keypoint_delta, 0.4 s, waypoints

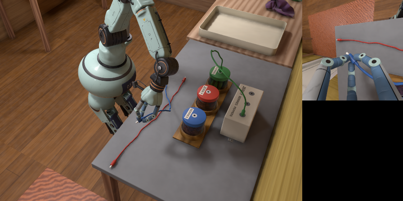R -36 932 813, -38 89 -24, 78 45 43, 12, tips 0 -16 147, 13 4 147, -13 3 147. Base. Camera 1106, 0 71 70, 100 0 0

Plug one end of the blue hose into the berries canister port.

R541463491595541563579512554t500500500i486498494m514498494 B500500500
